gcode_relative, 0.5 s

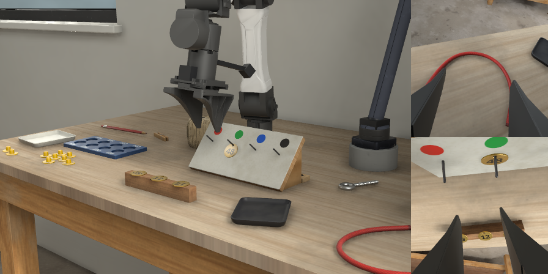R 319 -152 109, 17 0 -99, -27 96 -5, 46. L 286 341 116, 82 -31 -48, -33 -94 5, 75. Camera 1005 806 361, -56 -80 -23, -81 58 -2

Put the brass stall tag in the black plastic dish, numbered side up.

T1 G91 G1 X-15.5 Y26.1 Z-30.1 A-0.6 B20.2 C-2.3 S46.0
